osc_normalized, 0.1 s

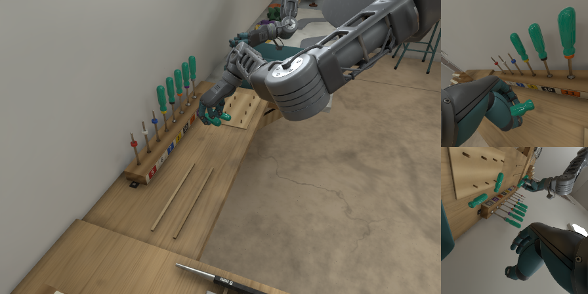R 302 -372 207, 84 -52 -17, 52 85 1, 37, tips 15 21 125, 23 73 125, 6 73 125, -10 41 66. L 447 27 107, 2 -3 -100, -93 -37 0, 21, tips 15 -28 124, 24 -65 125, 6 -64 125, -10 -42 56. Base. Camera 532 822 667, -11 -75 -65, -99 14 0

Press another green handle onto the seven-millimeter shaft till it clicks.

[0.000, 0.000, 0.000, 0.000, 0.000, 0.000, 0.24, 0.000, 0.000, 0.000, 0.000, 0.000, 0.000, 0.000, 0.000, 0.000, 0.000, 0.000, 0.000, 0.020, 0.003, 0.077, 0.098, -0.002, -0.207, 0.88, 0.000, 0.000, 0.000, 0.000, 0.000, 0.000, 0.000, 0.000, 0.000, 0.000, 0.000, 0.000, 0.000, 0.000, 0.000]
